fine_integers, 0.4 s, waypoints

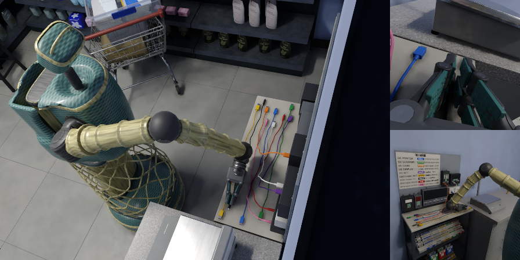R 770 -170 29, 2 -95 -31, -100 -2 0, 10. Base. Camera 1036 -681 1503, -31 46 -83, 92 35 -15
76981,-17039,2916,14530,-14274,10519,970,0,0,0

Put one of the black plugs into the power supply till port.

77574,-16647,5136,16821,-13462,11178,8,-8,0,1
